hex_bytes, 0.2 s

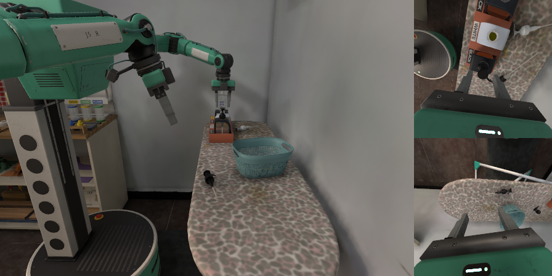R -96 166 616, 33 94 7, -21 0 98, 71. L 76 271 1205, -1 100 -1, 100 1 5, 48. Base. Camera 1170, 0 35 94, 100 1 0

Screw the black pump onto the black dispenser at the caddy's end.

8008008008008008005B48007FF8007EF7FD26D904800800800
